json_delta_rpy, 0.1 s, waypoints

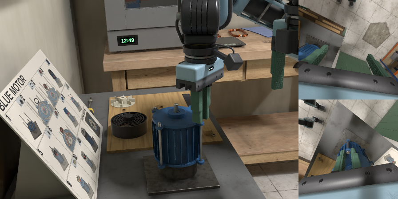R 547 -7 168, 1 0 -100, 83 56 1, 16. L 430 144 251, 0 0 -100, 0 100 0, 110. Base. Camera 837 624 479, -25 -90 -36, -95 29 -6

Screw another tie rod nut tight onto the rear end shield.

{"right": {"position": {"x": 0.4, "y": 0.1, "z": 0.0}, "rotation": {"roll": -0.4, "pitch": 0.3, "yaw": 29.0}}, "left": {"position": {"x": -0.3, "y": 0.1, "z": 0.1}}, "base": {"forward": 0.2, "left": -0.1, "turn_left": 0.0}}
